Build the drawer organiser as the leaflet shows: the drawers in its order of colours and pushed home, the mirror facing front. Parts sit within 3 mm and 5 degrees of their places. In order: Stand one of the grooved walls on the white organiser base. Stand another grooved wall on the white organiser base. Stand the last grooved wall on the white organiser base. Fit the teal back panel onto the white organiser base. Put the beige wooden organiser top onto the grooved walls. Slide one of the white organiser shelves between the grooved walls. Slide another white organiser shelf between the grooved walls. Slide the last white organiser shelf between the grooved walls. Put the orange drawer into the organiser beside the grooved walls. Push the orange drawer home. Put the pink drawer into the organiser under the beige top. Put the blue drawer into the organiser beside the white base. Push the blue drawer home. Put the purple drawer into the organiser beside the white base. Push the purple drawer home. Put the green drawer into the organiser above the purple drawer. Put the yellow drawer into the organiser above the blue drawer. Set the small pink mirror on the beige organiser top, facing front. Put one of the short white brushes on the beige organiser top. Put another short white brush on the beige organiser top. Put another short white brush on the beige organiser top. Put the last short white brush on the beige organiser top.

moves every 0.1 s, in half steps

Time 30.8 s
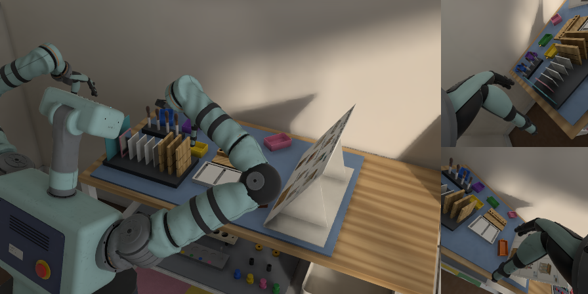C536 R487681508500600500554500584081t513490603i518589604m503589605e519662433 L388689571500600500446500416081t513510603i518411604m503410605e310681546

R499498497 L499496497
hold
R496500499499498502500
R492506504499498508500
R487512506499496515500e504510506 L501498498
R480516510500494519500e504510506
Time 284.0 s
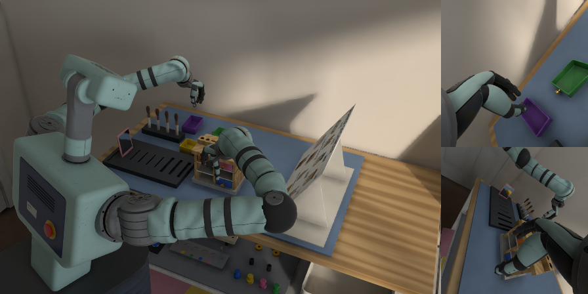C536 R492720520495600508452491587068t513499604i518579605m503580605e528677427 L478727633501600500447501415017t513476605i518446605m503446606e395698590

L505580582502468501500
L504564556502476501500i500499500
L501542532502484501500
L500518513
hold
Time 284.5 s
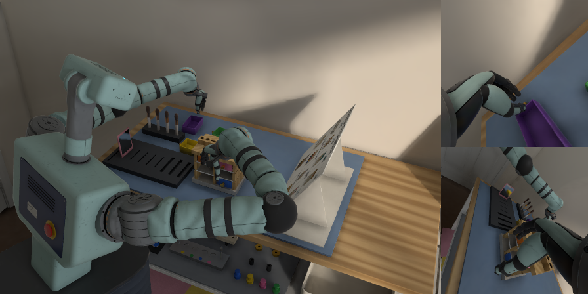C536 R492720520495600508452491587068t513499604i518579605m503580605e528677427 L480742647500600499464499407016t513475605i518447605m503447606e409700583

L497496497503498499500
hold
hold
hold
hold
L495496496
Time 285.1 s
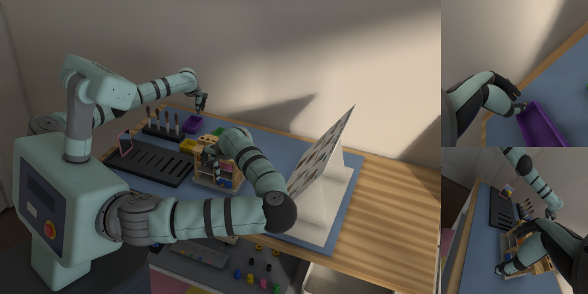C536 R492720520495600508452491587068t513499604i518579605m503580605e528677427 L480742648500600500465500406016t513475605i518447605m503447606e409700583

R499498497 L493496495
hold
R498498499
hold
hold
L497512497
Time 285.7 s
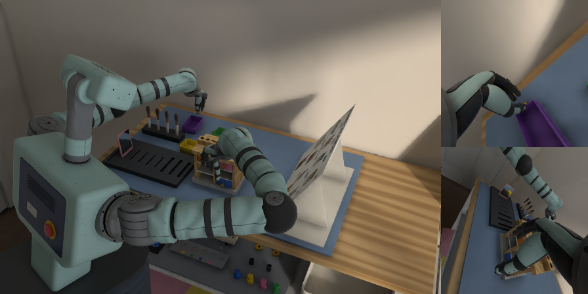C536 R492720520495600508452491587068t513499604i518579605m503580605e528677427 L480743648500600500465500406016t513475605i518447605m503447606e408700584

L497528497
L497532497
L497530497
L495522496
L495514496
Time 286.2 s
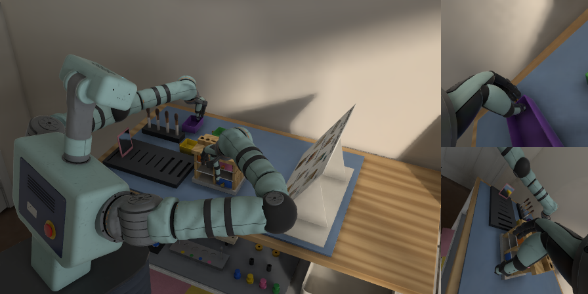C536 R492720520495600508452491587068t513499604i518579605m503580605e528677427 L480751648500600500465500406016t513475605i518447605m503446605e410704582

hold
L498506495499500502500
Lm501503499
hold
hold
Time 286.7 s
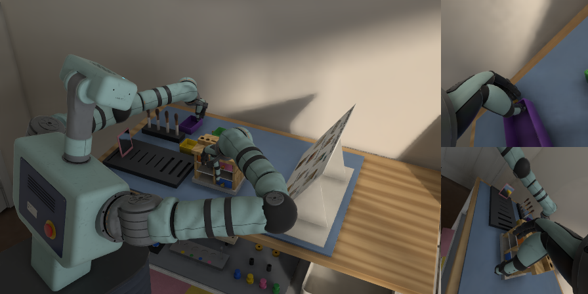C536 R492720520495600508452491587068t513499604i518579605m503580605e528677427 L480752648499600500465500406017t513476605i518447605m504446605e411704581

Lm500501499
Li500502500
L495496496t500499500i500504500m500501500
Lm499500500
Li500504500
Li500504500
